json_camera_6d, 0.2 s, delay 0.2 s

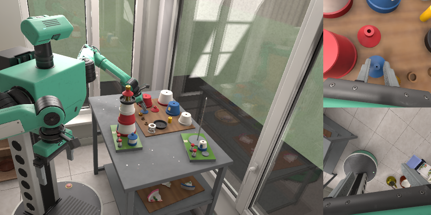R -328 190 783, -11 86 50, -36 43 -83, 110. L -120 4 1790, 40 77 49, 9 50 -86, 30. Base. Camera 945, 11 -86 -50
{"right": {"position": [-0.328, 0.190, 0.783], "rotation": [0.925, 0.270, -0.266, -0.363, 0.430, -0.827], "gripper": 0.110}, "left": {"position": [-0.120, 0.004, 1.790], "rotation": [0.911, -0.389, -0.135, 0.087, 0.503, -0.860], "gripper": 0.030}, "base": [0.000, 0.000, 0.000]}

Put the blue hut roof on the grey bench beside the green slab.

{"right": {"position": [-0.328, 0.191, 0.783], "rotation": [0.925, 0.270, -0.266, -0.364, 0.430, -0.827], "gripper": 0.110}, "left": {"position": [-0.120, 0.005, 1.791], "rotation": [0.912, -0.388, -0.135, 0.087, 0.504, -0.859], "gripper": 0.009}, "base": [0.000, 0.000, 0.000]}
